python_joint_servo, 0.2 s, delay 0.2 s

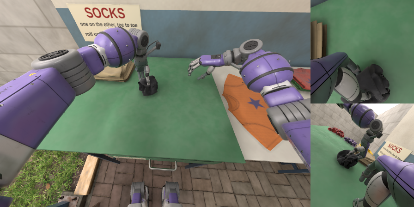R joints 80 38 -32 60 104 -80 -74, 601 -211 912, 9 36 -93, 23 90 37, 41, tips 15 19 124, 21 75 125, 4 75 125, -13 76 122. L joints 106 10 -82 46 78 -86 55, 594 43 863, -58 -20 -79, -74 -26 62, 16, tips 16 -27 126, 22 -58 127, 4 -58 126, -12 -55 122. Torso joints 407. Base. Head 0 55. Camera 166 0 1277, 57 0 -82, 0 -100 0
right.servo_j([1.388, 0.660, -0.554, 1.042, 1.819, -1.399, -1.285])
right.gripper.move(0.041)
right.move_thumb(0.015, 0.019, 0.124)
right.move_index(0.021, 0.075, 0.125)
right.move_middle(0.004, 0.075, 0.125)
right.move_ring(-0.013, 0.076, 0.122)
left.servo_j([1.850, 0.166, -1.434, 0.804, 1.366, -1.510, 0.961])
left.gripper.move(0.016)
left.move_thumb(0.016, -0.027, 0.126)
left.move_index(0.022, -0.058, 0.127)
left.move_middle(0.004, -0.058, 0.126)
left.move_ring(-0.012, -0.055, 0.122)
torso.move(0.407)
base.move(0.000, 0.000, 0.000)
head.move(-0.001, 0.961)

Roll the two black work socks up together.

left.servo_j([1.873, 0.272, -1.512, 1.092, 1.244, -1.422, 1.170])
left.gripper.move(0.021)
left.move_thumb(0.014, -0.032, 0.123)
left.move_index(0.020, -0.067, 0.124)
left.move_middle(0.004, -0.068, 0.124)
left.move_ring(-0.012, -0.068, 0.121)
